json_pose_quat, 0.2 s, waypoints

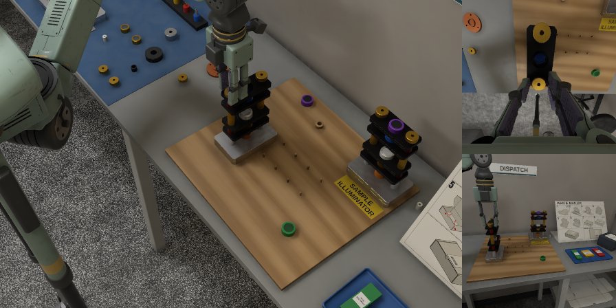R 576 -177 1021, 0 0 -100, -4 -100 0, 34. Base. Camera 35 -824 1909, 38 46 -80, 76 -65 -1
{"arm": {"position": [0.576, -0.177, 1.021], "rotation": [0.002, 1.000, -0.021, 0.000], "gripper": 0.034}, "base": [0.000, 0.000, 0.000]}

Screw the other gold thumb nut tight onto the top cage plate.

{"arm": {"rotation": [0.002, 0.974, 0.226, 0.001], "gripper": 0.000}}
